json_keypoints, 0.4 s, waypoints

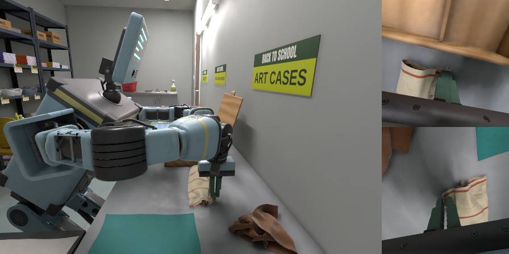R 561 -202 35, 1 6 -100, -100 -10 -1, 7. L 550 13 13, 0 -1 -100, 99 10 0, 0. Base. Camera 495 -791 398, -3 97 -23, 100 3 2
{"right": {"points": [560.1, -208.9, 154.4, 574.5, -200.8, 34.8, 547.9, -203.4, 34.4]}, "left": {"points": [550.6, 14.6, 133.3, 560.2, 14.4, 13.2, 540.3, 12.4, 13.3]}, "base": [0.0, 0.0, 0.000]}

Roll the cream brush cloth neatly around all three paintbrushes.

{"right": {"points": [560.6, -209.0, 154.2, 575.0, -200.9, 34.5, 548.1, -203.5, 34.2]}, "left": {"points": [556.8, 15.3, 130.3, 566.1, 15.1, 10.2, 546.2, 13.1, 10.4]}, "base": [0.0, -0.1, 0.000]}
